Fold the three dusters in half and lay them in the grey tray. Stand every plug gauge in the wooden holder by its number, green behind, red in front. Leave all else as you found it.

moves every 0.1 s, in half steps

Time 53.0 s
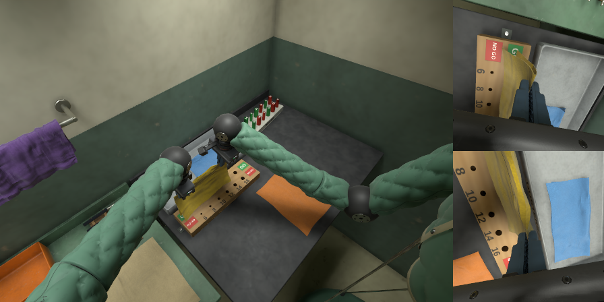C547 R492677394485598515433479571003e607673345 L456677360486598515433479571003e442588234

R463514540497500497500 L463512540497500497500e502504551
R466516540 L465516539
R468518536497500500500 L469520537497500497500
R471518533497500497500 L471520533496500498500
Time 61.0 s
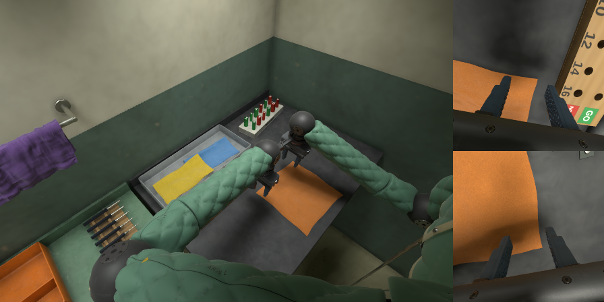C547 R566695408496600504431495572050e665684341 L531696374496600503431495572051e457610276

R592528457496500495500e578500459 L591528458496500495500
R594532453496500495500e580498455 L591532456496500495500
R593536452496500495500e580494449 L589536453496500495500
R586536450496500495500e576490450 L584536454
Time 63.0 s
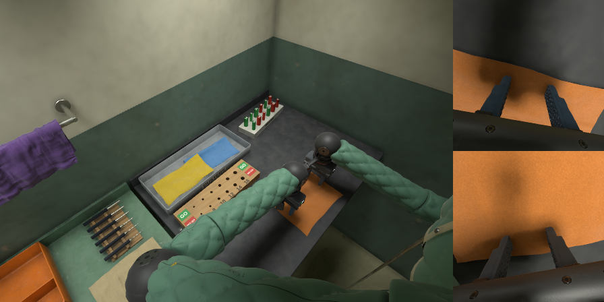C547 R589711396500600500431500572050e690682325 L552711363500600500431500572051e466624277

R499512498 L500512500500500500500
R500506500 L502506499
L502502499
hold
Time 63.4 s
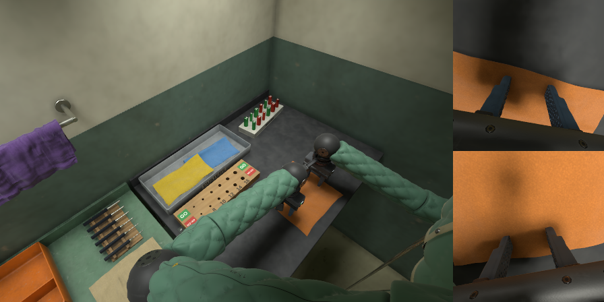C547 R589712396500600500431500572050e690682325 L552712363500600500431500572051e467625277

hold
R502502499498500501497 L502502499500500500497
hold
R502502499500500500497
L502502499500500500497
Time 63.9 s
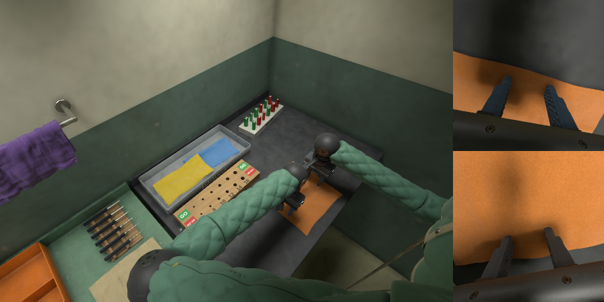C547 R589712396500600500431500572046e690682325 L552712363500600500431500572048e467625277

R502502499501500502497
L502502499502500499497
R502502499500500500497
L502502499500500500497
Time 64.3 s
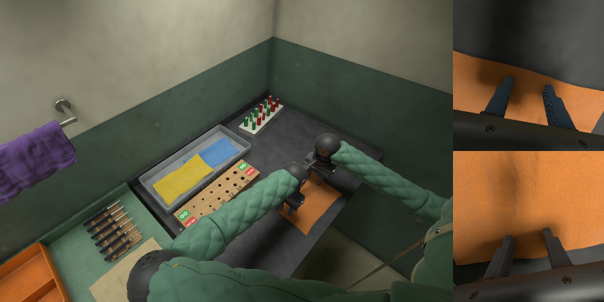C547 R589712396500600500431500572042e690682324 L552712363500600500431500572044e467625277

R500502500500500500497
L502502499500500500497
R500502500501500502497
L502502499500500500497
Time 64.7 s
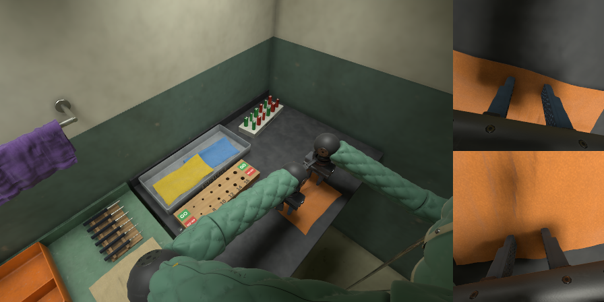C547 R589712396500600500431500572037e690682324 L552712363500600500431500572040e467625277

R502502499500500500497
L502502499500500500497
R500502500500500500497
L500502497502500499497
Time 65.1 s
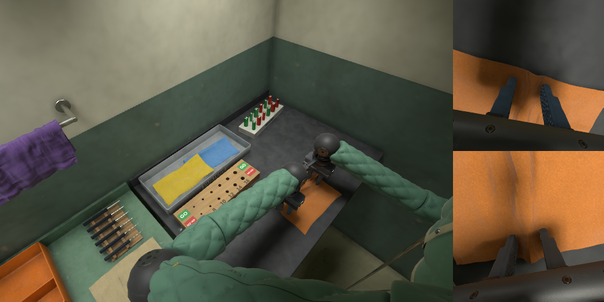C547 R589712396500600500431500572033e690682325 L552712363500600500431500572035e467625277

R502502499501500502497
L502502496500500500497
R502502499500500500497
L502502499500500500497
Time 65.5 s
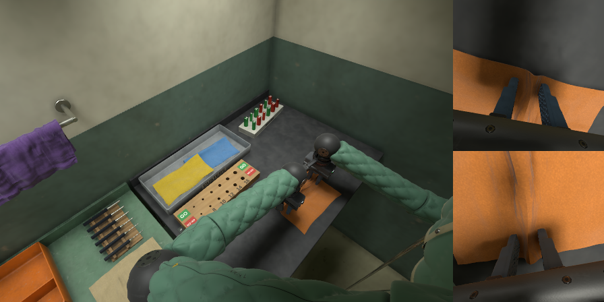C547 R589712396500600500431500572028e690682324 L552712363500600500431500572031e467625277

R500502500500500500497
L500502497500500500497
R500502497500500500497
L500502497500500500497
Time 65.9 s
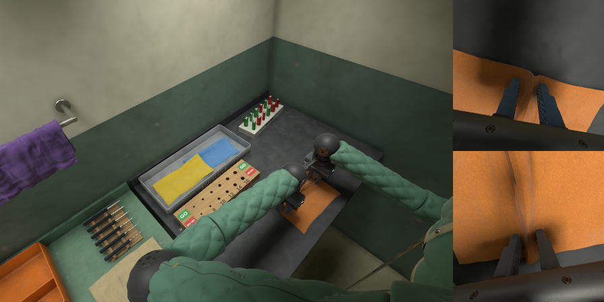C547 R589712396500600500431500572024e690682325 L552712363500600500431500572027e467625277

R502502499501500502497
L500502497500500500497
R502502499500500500497
L502502499500500500497
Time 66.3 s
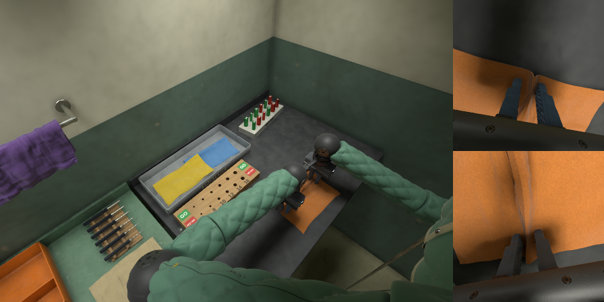C547 R589712396500600500431500572019e690682324 L552712363500600500431500572022e467625277

R500502500500500500497
L500502497500500500497
R502502499500500500497
L500502497500502500497
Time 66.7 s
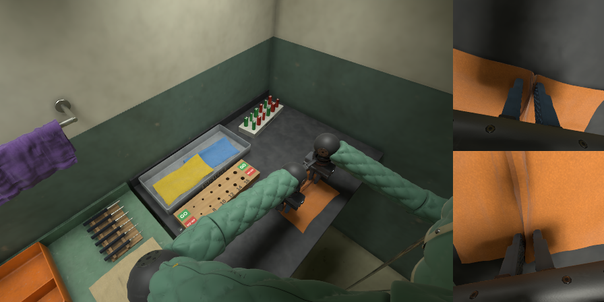C547 R589712396500600500431500572015e690682325 L552712363500600500431500572018e467625277

R502502499501500502497
L502502499500500500497
R502502499500500500497
L500502497500500500497
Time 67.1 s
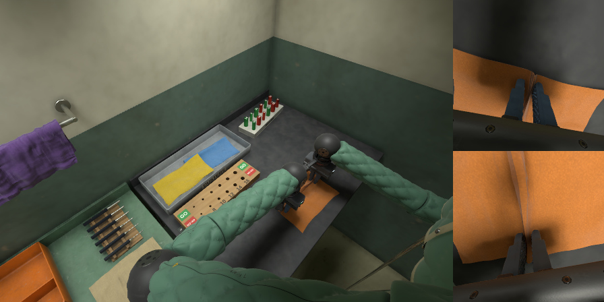C547 R589712396500600500431500572011e690682324 L552712363500600500431500572013e467625277

R500502500500500500497
L502502499500500500497
R500502497500500500497
L502502496500500500497
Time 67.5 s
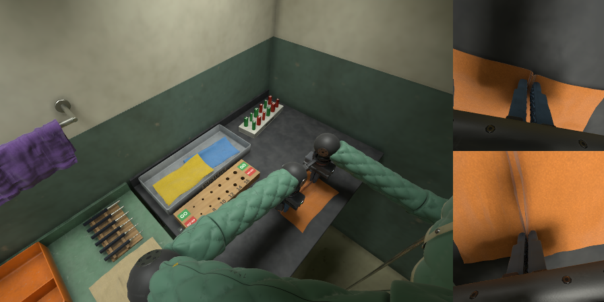C547 R589712396500600500431500572002e690682324 L552712363500600500431500572007e467625277

hold
hold
hold
R502502499500500500508
hold
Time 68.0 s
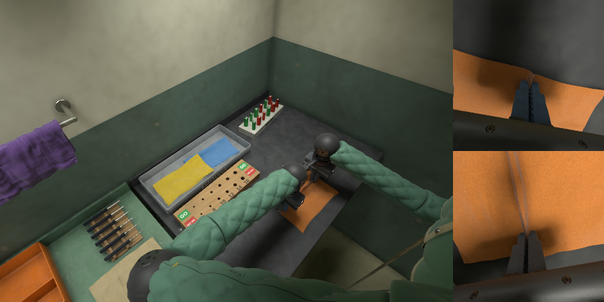C547 R589712396500600500431500572003e690682324 L552712363500600500431500572003e467625277

hold
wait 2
R502484499500500500490 L503484495
R500466500e492502515 L505466493
R498454501e489502520 L505454496
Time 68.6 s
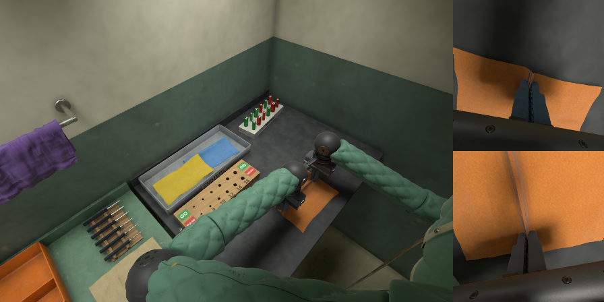C547 R589709396500600500431500572002e690682325 L552709363500600500431500572003e466624277

R497452500501500502500e486502520 L505452496
R497452500503500503500e486502515 L502452496503500503500
R498452501504500505500e489502512 L499452498504500505500
R497452503507500508500e491500511 L497454503508500506500
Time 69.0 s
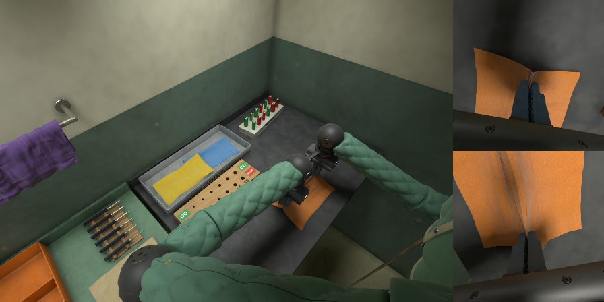C547 R588700397498600502431497572002e689683327 L553700363498600502431498572003e464620278

R495454504507500508500e492500512 L494454505508500506500
R494452505509500508500 L494452505509500508500
R492452507509500508500 L492452507508500509500
R487454509509500508500 L488454508508500509500e488472510
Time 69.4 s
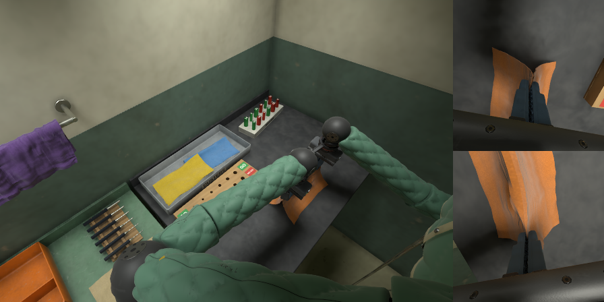C547 R587691398493599507431489572002e688682328 L551691364493599507431490572003e462616279

R482456510509500508500 L482456510508500509500
R472456514511500509500 L472456514511500509500
R464456513511500509500 L463456516511500509500
R455456515509500511500 L455456515509500508500
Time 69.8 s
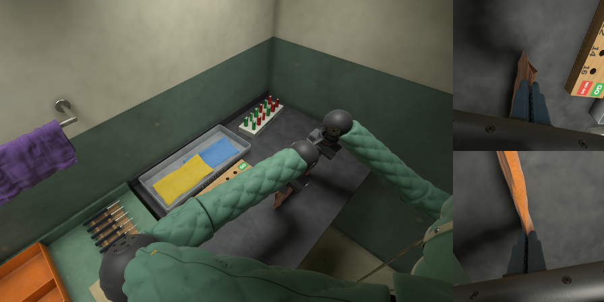C547 R581682401487598514432481571002e684683331 L546682367487598514432481571003e459610279

R453460516508500509500e455506534 L453460516508500509500
R469474511505500506500 L467474510
R490488504 L490490504503500503500
hold
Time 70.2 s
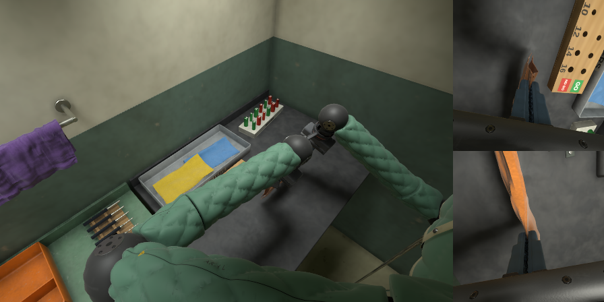C547 R575677404483597518433475570002e679684335 L539677370483597518433476570003e456606278

hold
hold
hold
R500500500
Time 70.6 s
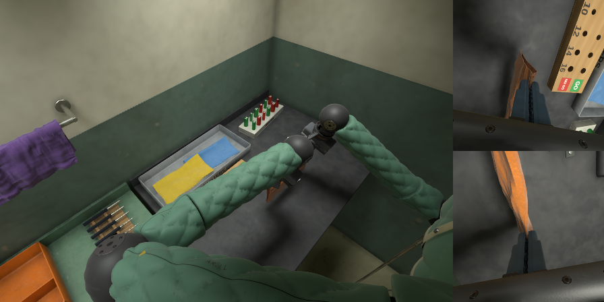C547 R575677403482597518433475570002e679684335 L539677370483597518433475570003e456606278

L500500500
hold
hold
R502498499
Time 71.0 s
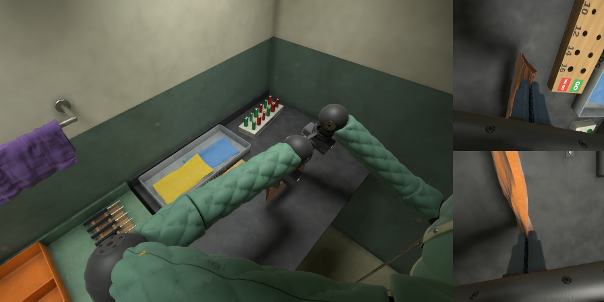C547 R575677404482597517433475570002e679684335 L539677370483597518433475570003e456606278

hold
hold
hold
R457496493 L458498491
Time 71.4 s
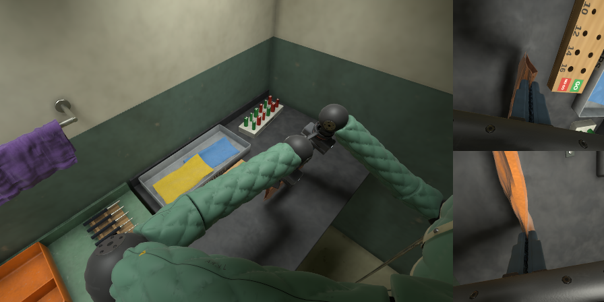C547 R575677404482597517433475570002e679684335 L539677370483597518433475570003e456606278

R413496485 L413496485
R389494482 L387496482499500498500e459458425
R393494484502500499500 L392496485e465460432
R400494488500500500500 L400496488e472464440
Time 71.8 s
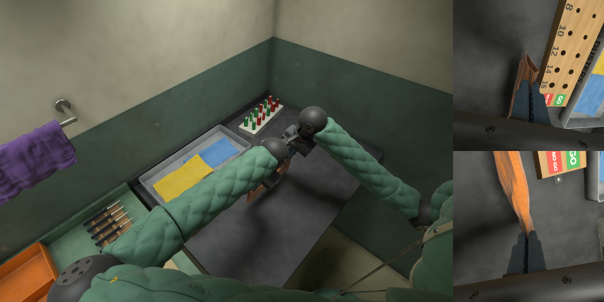C547 R556677401483597518433476570002e661685338 L520677367484597517433476570003e449599264

R406496492 L406494492e477468446
R412496496500500500500 L412494496
R418496500e417490524 L418496500
R419496504498500501500e420486527 L419496504499500498500
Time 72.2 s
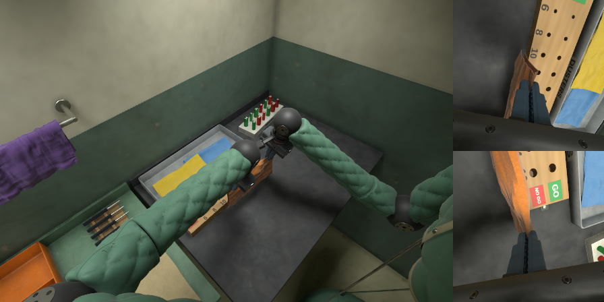C547 R536677400484597517433476570002e645683341 L501677366484597517433476570003e445594254

R423496509498500501500 L421496507
R430496513 L430496513
R434498515500500500500 L434498515
R443498520 L442496521
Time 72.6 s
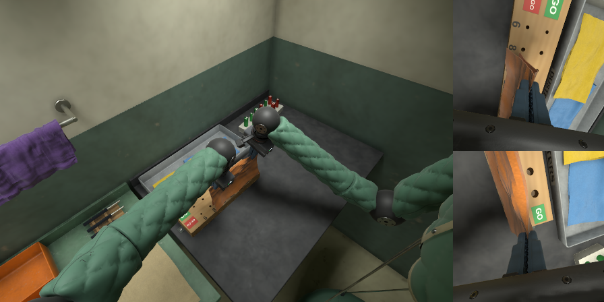C547 R522677402484597517433477571002e631681345 L487677368485597517433478571003e443590249

R447496527500500500500 L448496526
R454496532e446478536 L454496532497500500500e501492526
R459498538499500498500e452476539 L458498537e502492533
R462502541497500500500e453476538 L462500541499500498500
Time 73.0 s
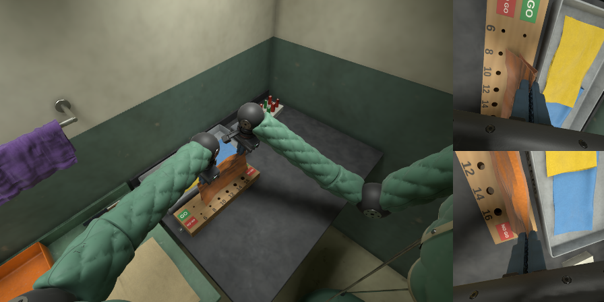C547 R510677409485598516433478571002e621677350 L474677375485598515433479571003e443588252

R462508541496500498500 L463506540499498498500
R465512539 L463512540497500497500
R465514539499500498500 L466516540497500497500
R468518536497500497500 L468520536496500498500
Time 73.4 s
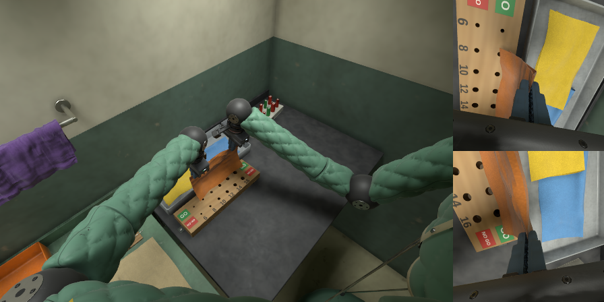C547 R502680417487598514432481571002e614673356 L466680384488598514432482571003e444589258

R469518535 L471520533
R473520533496500498500 L472518532499500498500
R475520529496500498500 L475520529497500497500
R477522525497500497500 L478522527496500495500e515512545
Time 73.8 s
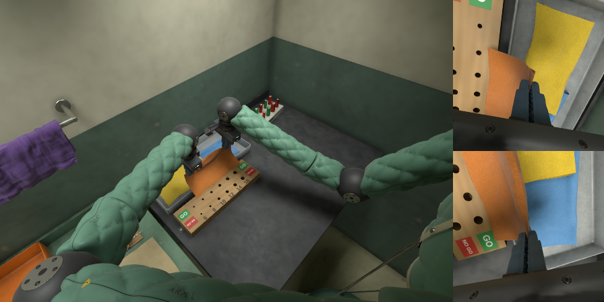C547 R495685424489599511432485572002e607669360 L460685390490599511432485572003e446591265

R478524524497500497500 L477522525
R480526525497500497500 L478522524496500498500
R480524525496500498500e466472532 L480526523495500497500
R480526525496500498500 L480526525
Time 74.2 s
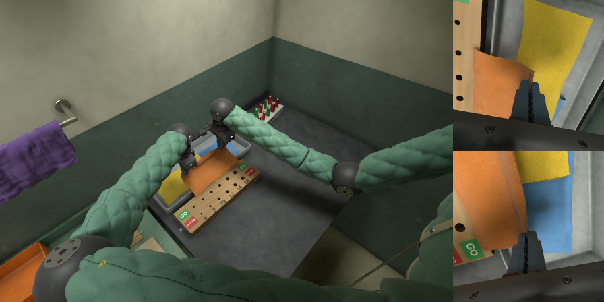C547 R490690429492599508432488572002e602665364 L455690396493599508431489572003e449593272

R480524525497500497500 L478526527497500497500
R477526525496500495500 L478526527497500497500
R477524525 L478524524497500497500
R477524525496500498500 L478526524496500498500
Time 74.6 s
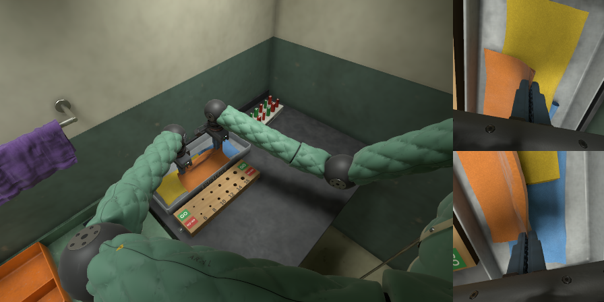C547 R485696435495600506431492572002e596660368 L449697401495600506431492572003e452597278

R480524523496500498500 L480524523496500498500
R481522521497500497500 L480520523497500497500
R483520523 L481518521
R481516521499500498500 L481518521
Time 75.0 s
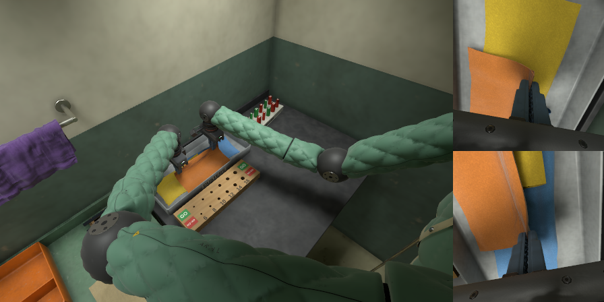C547 R481701439497600504431495572002e591655371 L445701405497600504431496572003e456600285

R483516520 L484516522498500501500
R484514519 L484514519497500500500
R489514518500500500500 L489512518
R492504512 L492506509e527510543
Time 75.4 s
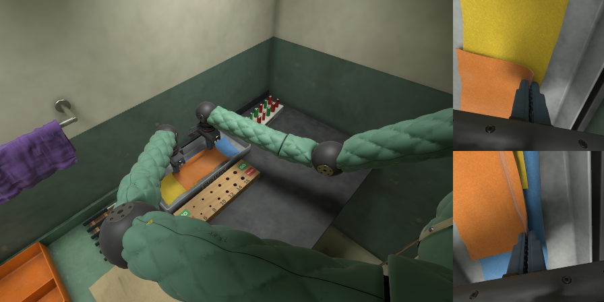C547 R477706443497600503431496573002e586650374 L441705410498600502431497572003e460602292

hold
hold
hold
hold
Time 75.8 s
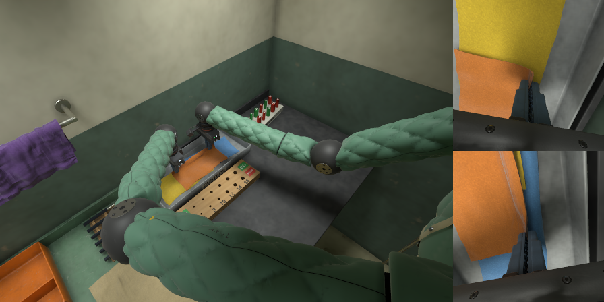C547 R476706444497600503431496573002e586650375 L440706411498600502431497572003e460601292

hold
hold
R504496502 L504496502
hold
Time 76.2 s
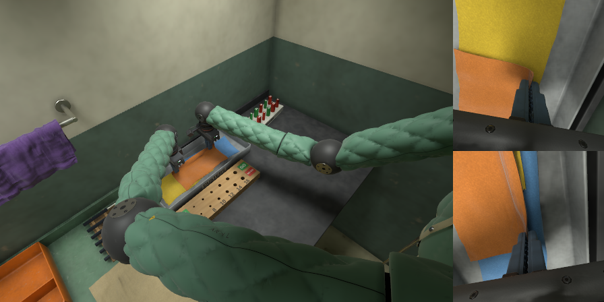C547 R476706445498600503431496573002e586650375 L440706411498600502431497572003e461602293

hold
R503496500
hold
R501496502500500500538 L501496502500500500537
R500498503 L500498503
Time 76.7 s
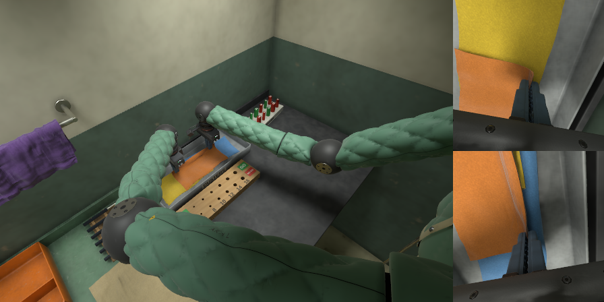C547 R476706445498600503431496573002e586649375 L440706411498600502431497572003e461602293

R497498505 L498498504
R497498505 L497496505
R495496507 L495494507
R495496507 L495494507
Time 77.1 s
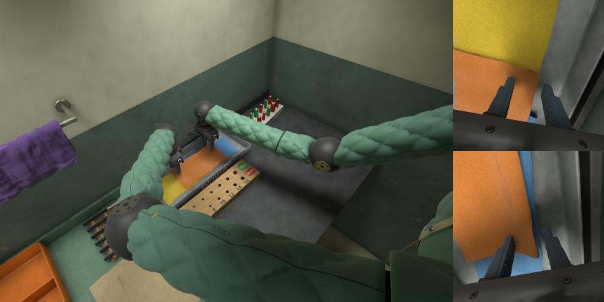C547 R475706446498600503431496573040e584648376 L439706412498600502431497572040e462602294

R495494507 L495494507
R497494508 L497492508
R498488507 L497488505
R500480503 L500482503
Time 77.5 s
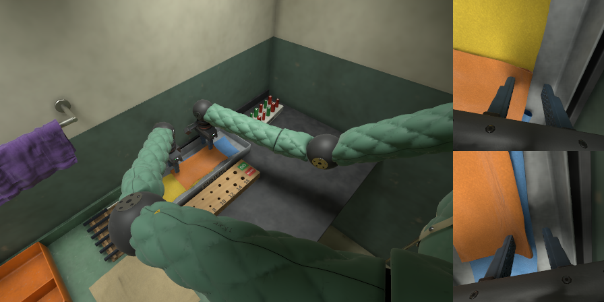C547 R473706448498600503431496573040e583646377 L438705414498600502431497572040e462602296

R502472499 L503472500501500502500
R504462499501500502500 L504460499
R509452495504500505500 L507450496503500503500
R518446490504500505500e510506505 L515446490504500505500
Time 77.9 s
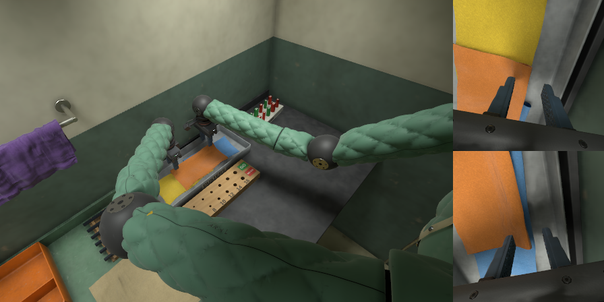C547 R473699448496600504431495573040e584647377 L438699414497600503431495572040e460599293

R525440483504500505500e518514503 L524440482505500506500e480476480
R534436478504500505500 L534434476505500506500e476472473
R530448480504500505500 L530444480e486480483
R518470487 L518468487501500502500
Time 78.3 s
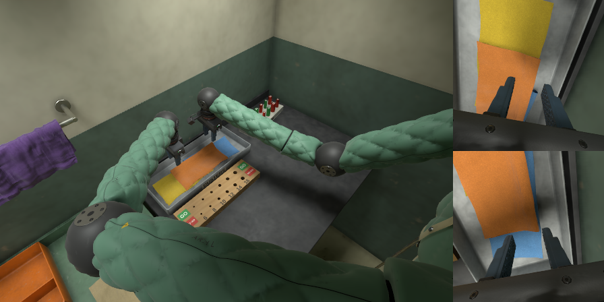C547 R479687444493599507432490572040e591653374 L443687410493599507431490572040e453592285

hold
L501500502
hold
hold
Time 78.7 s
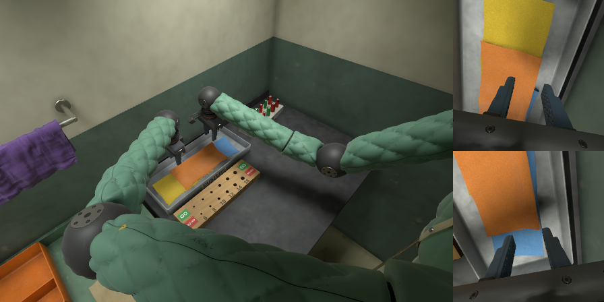C547 R479687443493599507432490572040e591654374 L443687410493600507431490572040e453592284

hold
R505494496 L505492496
hold
hold
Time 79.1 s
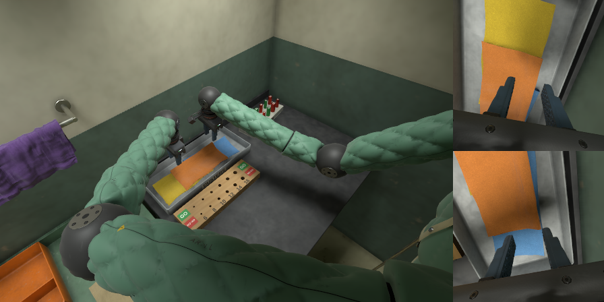C547 R479686443493599507432490572040e591654374 L444686409493600507431490572040e452591284

R503498500
hold
R503496500 L503494500
R503486500e487474509 L503484500e513500518
